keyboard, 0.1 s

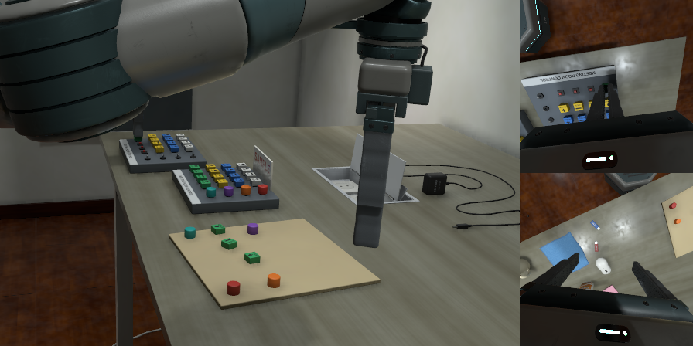R 133 252 671, 0 100 0, 21 0 98, 128. L -317 480 1810, 0 100 0, -31 0 95, 8. Base. Camera 534, 2 31 95, 100 -5 0

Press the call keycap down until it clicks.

L> d6 r6 s14 e2
